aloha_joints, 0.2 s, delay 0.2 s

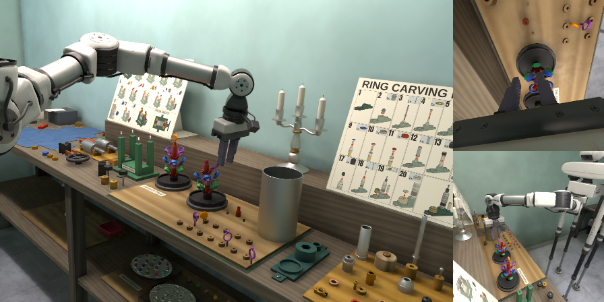R joints -24 110 104 81 74 87 -139, 809 -127 153, 2 16 -99, -100 10 0, 29. Torso joints 678. Camera -34 -705 461, 80 54 -27, 58 -81 7
[-0.412, 1.914, 1.808, 1.422, 1.297, 1.519, -2.419, 0.26, 0.678]

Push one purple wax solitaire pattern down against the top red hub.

[-0.459, 1.897, 1.790, 1.434, 1.283, 1.491, -2.389, 0.26, 0.678]
